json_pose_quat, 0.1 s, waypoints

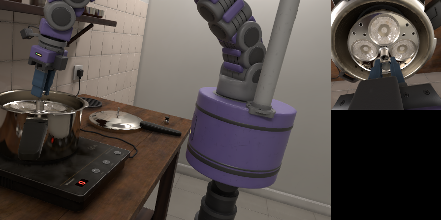R 585 329 237, 18 0 -98, -1 100 0, 23. Base. Camera 137 1018 450, 13 -96 -26, -97 -18 17
{"arm": {"position": [0.585, 0.329, 0.237], "rotation": [0.093, -0.005, 0.996, 0.001], "gripper": 0.023}, "base": [0.000, 0.000, 0.000]}

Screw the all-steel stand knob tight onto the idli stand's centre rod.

{"arm": {"position": [0.587, 0.329, 0.236], "rotation": [0.017, 0.000, 1.000, 0.004], "gripper": 0.000}, "base": [0.000, -0.001, 0.000]}
